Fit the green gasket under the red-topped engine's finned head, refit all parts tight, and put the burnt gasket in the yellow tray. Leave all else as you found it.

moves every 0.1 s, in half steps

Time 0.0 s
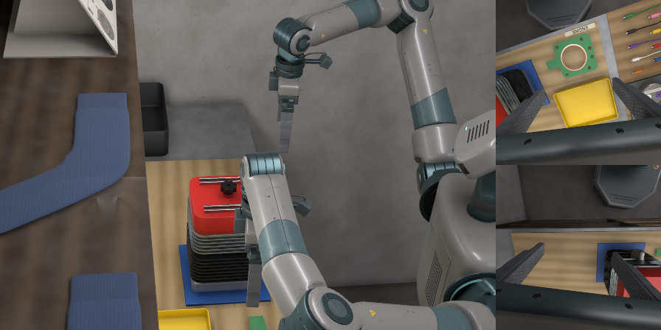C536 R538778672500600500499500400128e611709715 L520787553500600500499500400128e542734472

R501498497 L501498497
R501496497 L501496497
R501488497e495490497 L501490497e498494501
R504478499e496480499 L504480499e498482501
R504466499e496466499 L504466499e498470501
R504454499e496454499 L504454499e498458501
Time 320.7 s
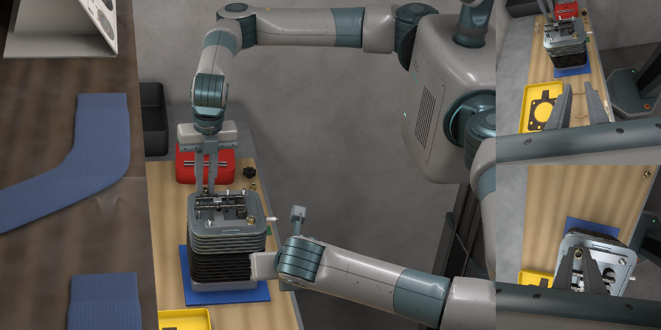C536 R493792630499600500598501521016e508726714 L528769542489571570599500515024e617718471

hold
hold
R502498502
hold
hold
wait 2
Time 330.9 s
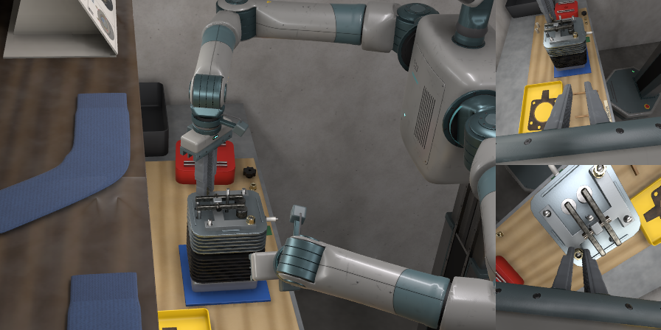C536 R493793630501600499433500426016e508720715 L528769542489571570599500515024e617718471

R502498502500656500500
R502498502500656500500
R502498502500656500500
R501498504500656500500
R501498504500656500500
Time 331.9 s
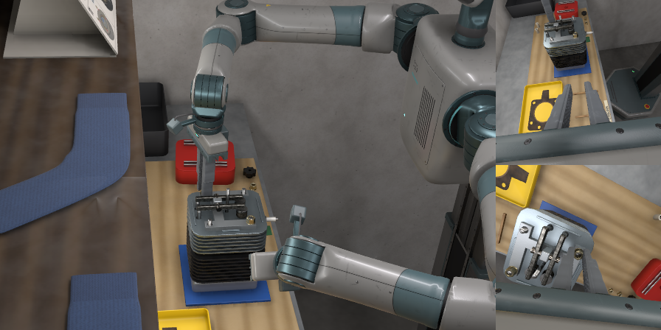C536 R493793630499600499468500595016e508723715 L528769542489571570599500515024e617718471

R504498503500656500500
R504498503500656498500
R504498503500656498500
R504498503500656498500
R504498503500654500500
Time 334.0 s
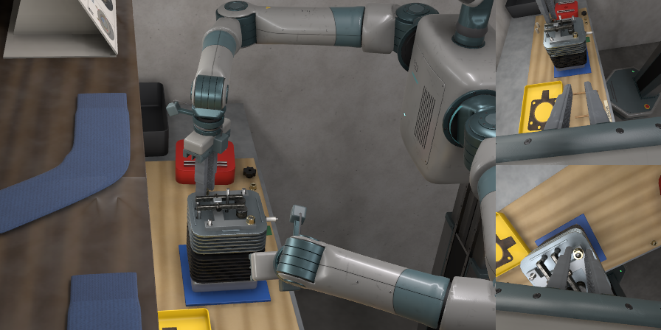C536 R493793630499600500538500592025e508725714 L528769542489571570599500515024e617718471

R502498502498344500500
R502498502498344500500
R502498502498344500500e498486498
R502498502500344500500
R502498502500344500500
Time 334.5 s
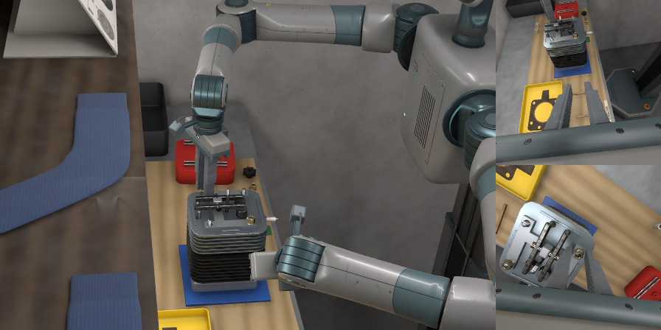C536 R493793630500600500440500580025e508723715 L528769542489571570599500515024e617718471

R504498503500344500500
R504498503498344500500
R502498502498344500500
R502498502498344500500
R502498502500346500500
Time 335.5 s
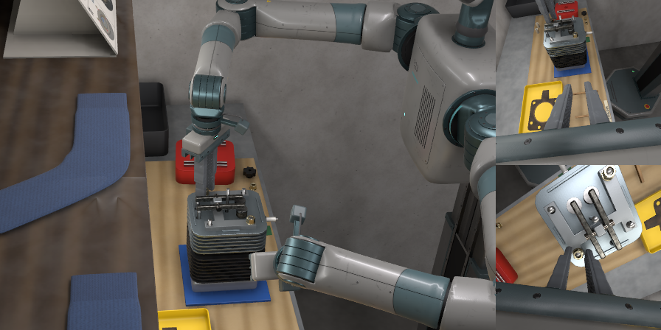C536 R493793630501600500459500409025e508720714 L528769542489571570599500515024e617718471

R503498505500344500500
R501498504500344500500
R502498502500344500500
R502498502500366500500
R502498502500408500500
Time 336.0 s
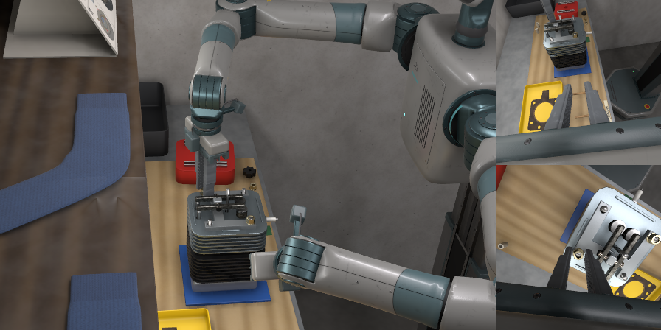C536 R493793630501600501554500416025e508719714 L528769542489571570599500515024e617718471

R502498502500474502475e499492496
R502498502500546502500
R502498502500602500500
R502498502500636500500
R502498502500650500500
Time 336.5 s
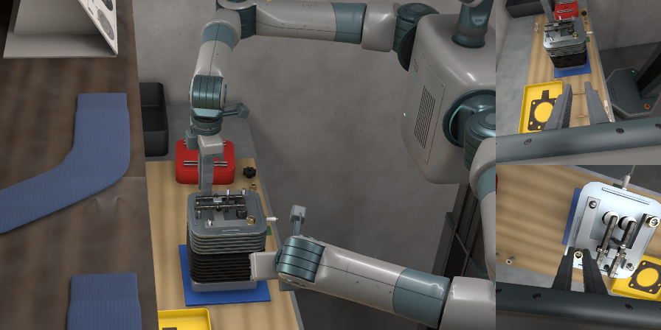C536 R493793630501600501517500402016e508718714 L528769542489571570599500515024e617718471

R502498502500654500500
R502498502500656500500
R502498502500656500500
R502498502500656500500
R502498502500656500500e500502500
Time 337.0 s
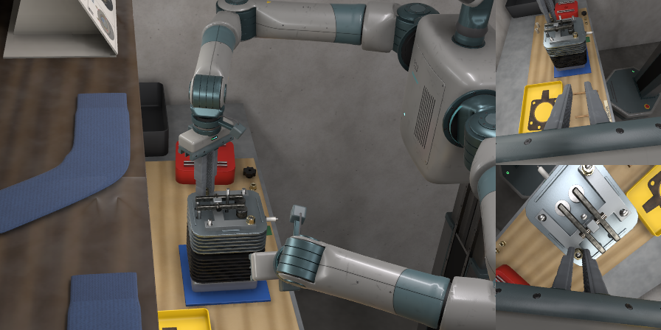C536 R493793630501600499424500435016e508720715 L528769542489571570599500515024e617718471

R502498502500656500500
R502498502500656500500
R502498502500656500500
R502498502500656500500
R502498502500656500500
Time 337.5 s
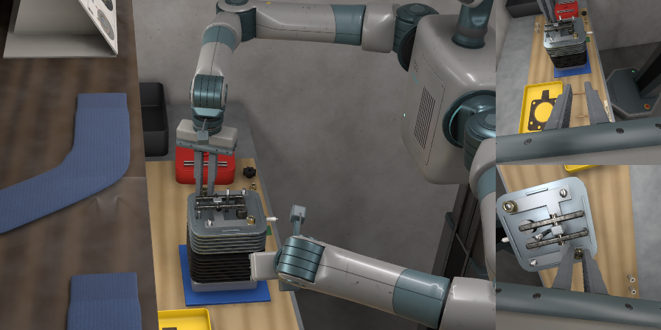C536 R493793630500600499405500533016e508721715 L528769542489571570599500515024e617718471

R502498502500656500500
R502498502500656500500
R504498503500656500500
R504498503500656498500
R504498503500656498500
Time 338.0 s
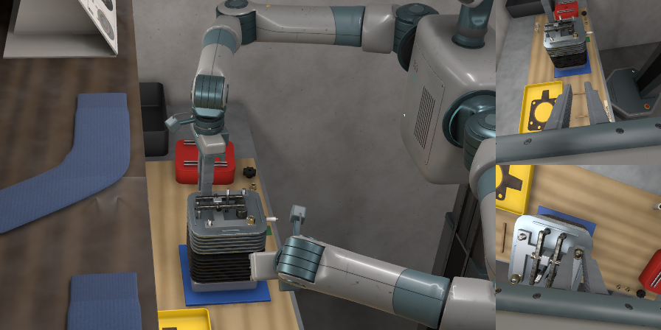C536 R493793630499600499480500598016e508724715 L528769542489571570599500515024e617718471

R504498503500656498500e499506492
R504498503500656500500
R504498503500656500500
R504498503500656500500
R504498503500656500500
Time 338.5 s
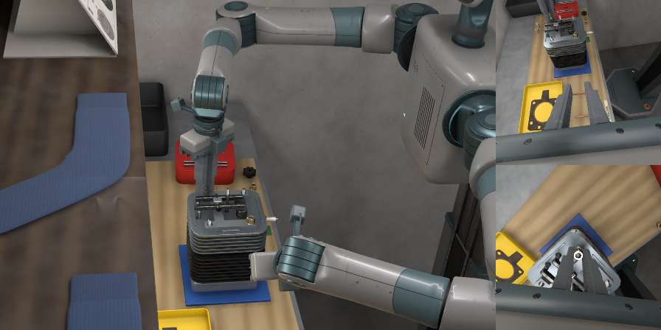C536 R493793630499600500575501567016e508725715 L528769542489571570599500515024e617718471

R504498503500642498500
R504498503500600498500
hold
R502498502500522500500
hold
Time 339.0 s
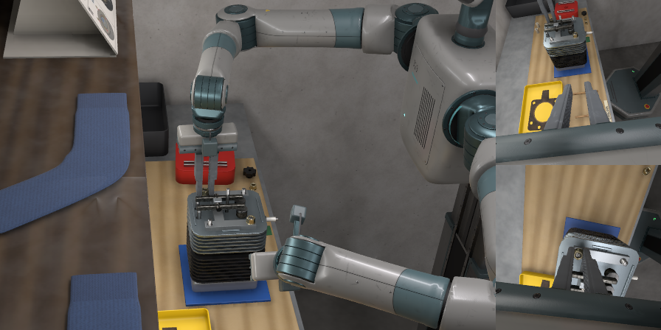C536 R493793630499600501598500519016e509727714 L528769542489571570599500515024e617718471

hold
hold
R502498502500454500510
R502498502500408500509
R502498502500368500500
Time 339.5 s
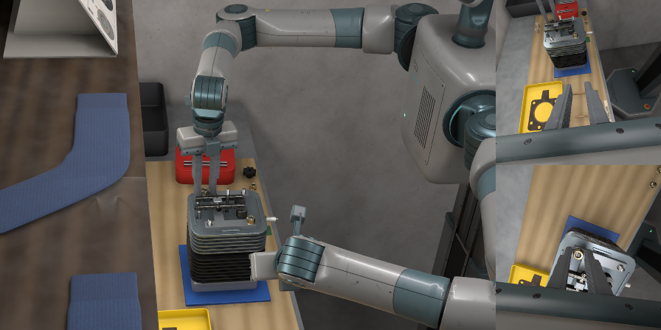C536 R493793630499600501590500543025e509727714 L528769542489571570599500515024e617718471

R502498502500352500500
R502498502500348500500e498484500
R504498503500346500500
R504498503498344500500
R502498502498344500500
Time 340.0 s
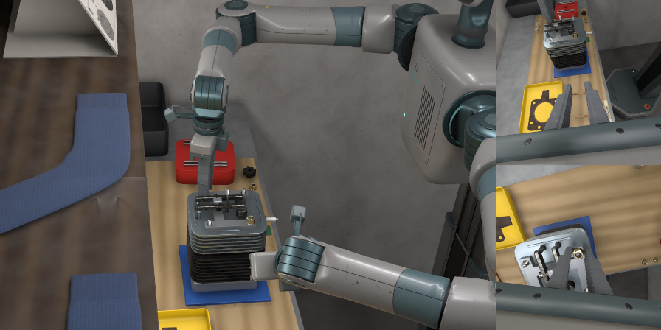C536 R493793630499600500511500599025e508724714 L528769542489571570599500515024e617718471

R502498502498344500500
R502498502500344500500
R502498502500344500500
R502498502500344500500e498484498
R504498503498344500500
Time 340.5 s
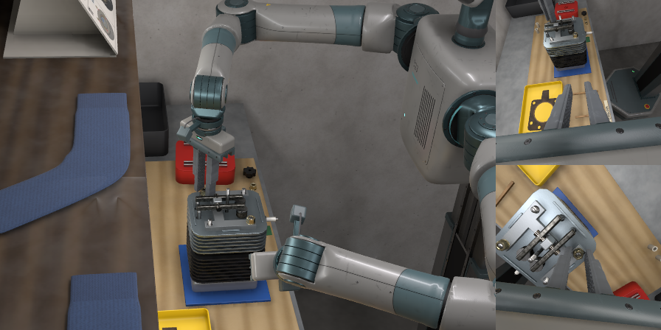C536 R493793630500600500420500559025e508723715 L528769542489571570599500515024e617718471

R504498503498344500500
R503498505498344500500
R502498502498344500500
R502498502498344500500
R502498502500344500500
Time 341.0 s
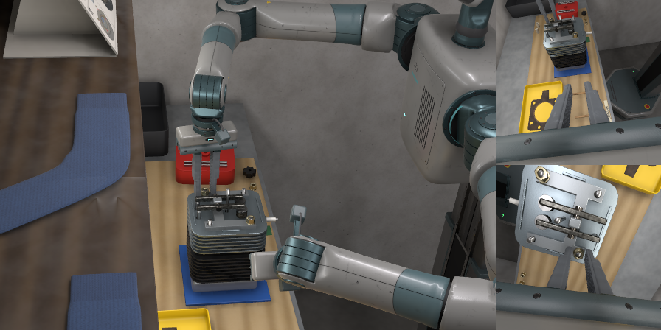C536 R493793630501600499404500470025e508721715 L528769542489571570599500515024e617718471

R502498502500344500500
R502498502500346500500
R504498503500346500500e499488496
R504500503498344500500
R504498503498344500500
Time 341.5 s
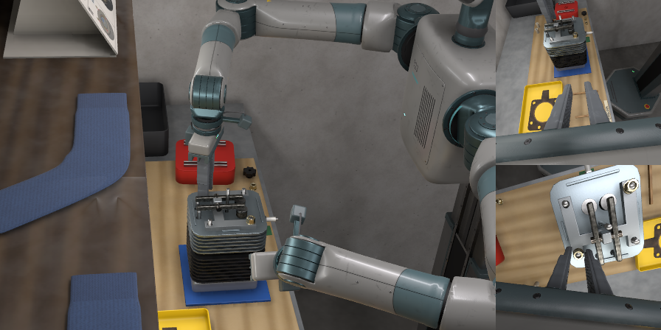C536 R493793630501600500487500401025e508719714 L528769542489571570599500515024e617718471

R501498504500344500500
R501498504500348500500
R502498502500382500500
R502498502500430500475
R502498502500504500500
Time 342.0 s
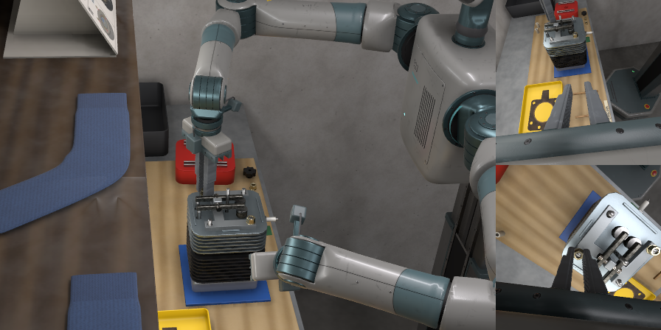C536 R493793630501600501562500422016e508718714 L528769542489571570599500515024e617718471

R502498502500570502500
R502498502500620502500
R502498502500644502500
R502498502500652500500e500502500
R502498502500654500500
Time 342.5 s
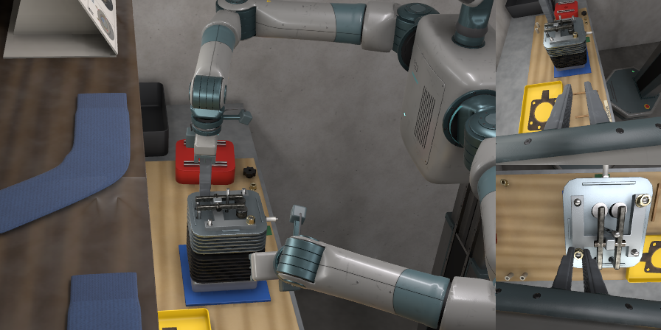C536 R493793630501600500488500401016e508719714 L528769542489571570599500515024e617718471

R502498502500656500500
R502498502500656500500
R502498502500656500500
R502498502500656500500
R502498502500656500500
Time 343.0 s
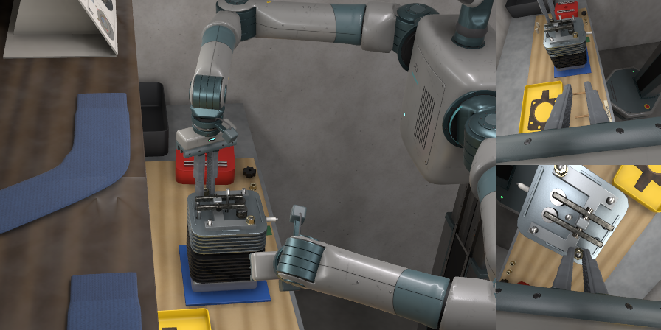C536 R493793630500600499409500460016e508720715 L528769542489571570599500515024e617718471

R502498502500656500500
R502498502500656500500
R502498502500656500500
R501498504500658500500e500506498
R503498505500658500500
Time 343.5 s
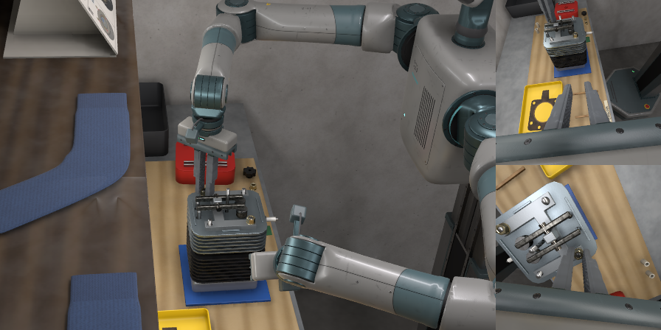C536 R493793630499600499419500559016e508722715 L528769542489571570599500515024e617718471

R503498505500652498500
R504498503500624498500
R504498503500594498500
R504498503500568500500
R504498503500556500500
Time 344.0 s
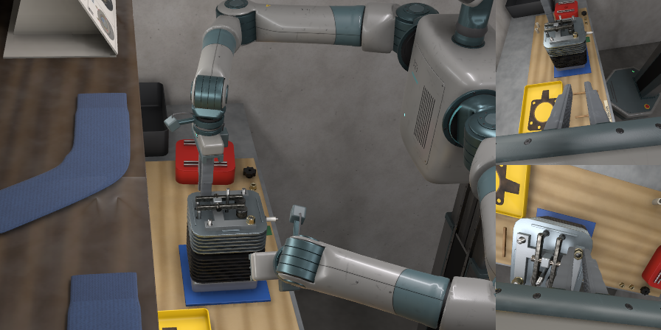C536 R493793630499600499479500598016e508723715 L528769542489571570599500515024e617718471

R504498503500552500500
R504498503500550500500
R504498503500550500500
R504498503500548500500
R504498503500542500500
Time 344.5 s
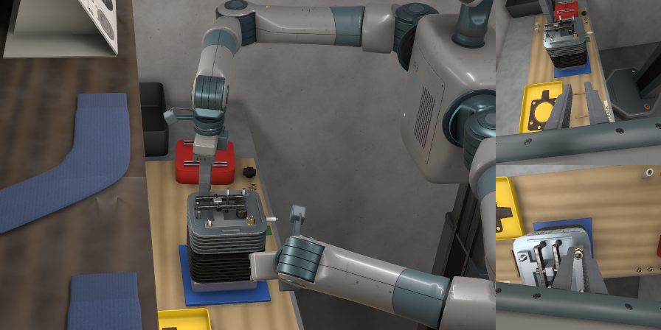C536 R493793630499600500509500600016e508724715 L528769542489571570599500515024e617718471

R502498502500494500500
hold
hold
hold
hold
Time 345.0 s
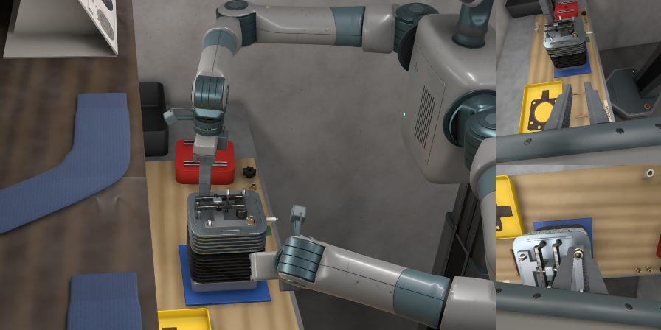C536 R493793630499600500507500600016e508725715 L528769542489571570599500515024e617718471

R502498502500516500500
R502498502500534500500
R502498502500536500500
hold
hold
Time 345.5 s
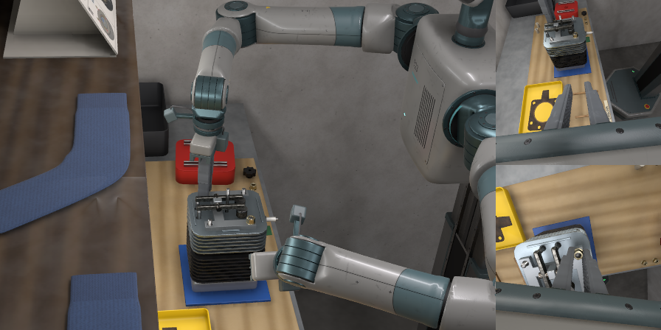C536 R493793630499600500521500598016e508725714 L528769542489571570599500515024e617718471

hold
hold
hold
R502498502500504500511
hold
hold
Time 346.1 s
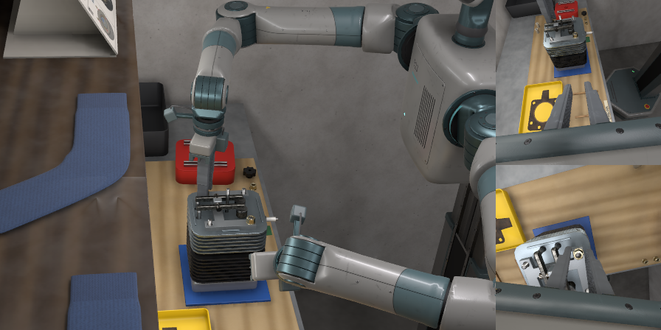C536 R493793630499600500523500597027e508725714 L528769542489571570599500515024e617718471

hold
hold
hold
R504478503
R503456505498498502500
R508436515498490502500
